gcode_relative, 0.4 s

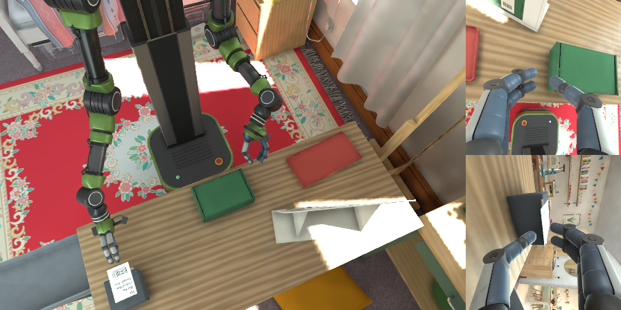R 637 -445 940, 99 1 -14, 14 0 99, 21, tips 0 -20 145, 12 19 147, -12 18 147. L 504 161 998, 59 -18 -79, -1 -98 21, 19, tips 0 19 146, 12 -18 146, -12 -18 146. Base. Camera 961 -149 2198, -38 18 -91, 40 92 1

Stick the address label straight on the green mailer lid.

T1 G91 G1 X22.1 Y0.2 Z-0.8 A0.0 B0.0 C0.0 S21.6
